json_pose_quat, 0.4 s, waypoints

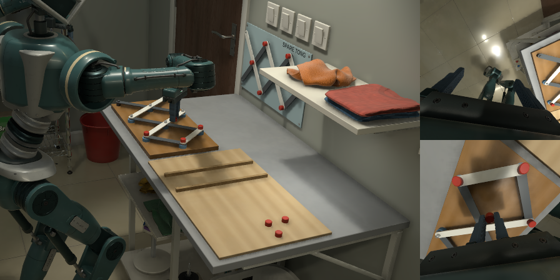R 452 -174 85, 0 0 -100, -95 -32 0, 19. L 330 358 253, 0 0 -100, 42 -91 0, 110. Base. Camera -916 -1443 862, 71 57 -42, 65 -76 7
{"right": {"position": [0.452, -0.174, 0.085], "rotation": [0.002, 0.811, -0.585, 0.000], "gripper": 0.019}, "left": {"position": [0.330, 0.358, 0.253], "rotation": [0.001, -0.976, -0.217, -0.001], "gripper": 0.110}, "base": [0.000, 0.000, 0.000]}

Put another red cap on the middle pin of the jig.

{"right": {"position": [0.469, -0.115, 0.075], "rotation": [-0.001, 0.821, -0.571, 0.000], "gripper": 0.000}, "left": {"position": [0.330, 0.358, 0.254]}}
